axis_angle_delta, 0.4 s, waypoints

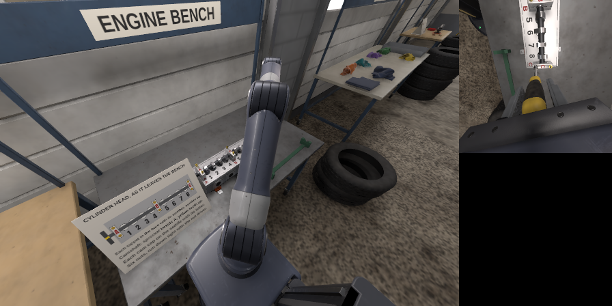R 408 -471 325, -1 0 -100, 98 21 -1, 45. Base. Head -40 48. Camera 1 101 778, 51 -43 -74, -65 -76 0

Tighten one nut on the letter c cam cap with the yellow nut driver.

position: 0.0 0.0 0.0; rotation: -0.15 -0.32 0.94 1.1; gripper: 0.5
base: 0.0 0.0 0.0
head: 0.2 0.0
